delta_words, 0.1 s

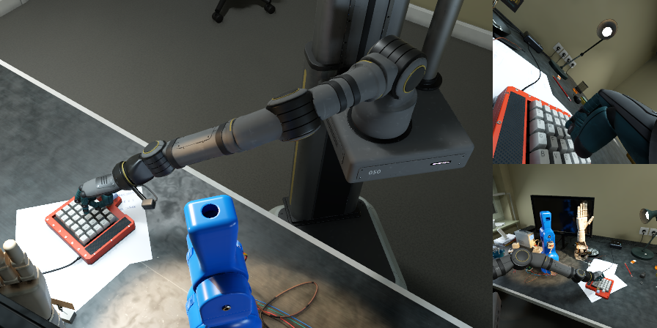R -355 957 667, -44 89 -9, -87 -45 -19, 0, tips 18 37 68, 14 41 105, 5 37 63. Camera 1753, 0 77 64, 100 0 0

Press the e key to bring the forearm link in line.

R right 7 up 28 away 1t501501500i500499500m500500500
